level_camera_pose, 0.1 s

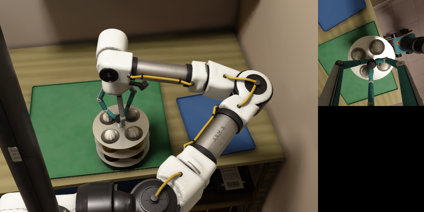R -116 982 782, 0 100 0, -70 0 -71, 25, tips 0 -17 198, 18 10 199, -16 9 199. Base. Camera 1164, 0 76 65, 100 -1 0
R471745445500600500430500429025t500500500i500500500m500500500 B500500500

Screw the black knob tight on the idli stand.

R471745445500600500416500445010t500514496i479490493m519489492
